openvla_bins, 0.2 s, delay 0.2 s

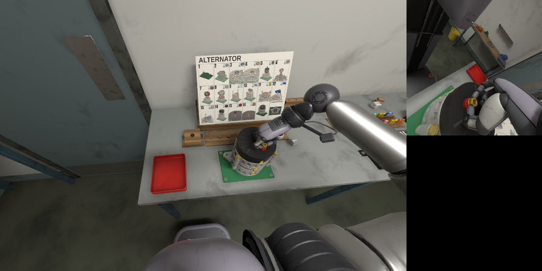R 199 37 488, 2 58 81, -98 16 -9, 8, tips 12 24 90, 17 53 92, 5 37 56, -8 34 50. Base. Head -6 54. Camera 615, 0 -58 -81

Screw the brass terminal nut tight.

128 127 128 127 119 116 35 128 129 128 128 129 128 128 128 130 128 128 130 128 128 128 128 128
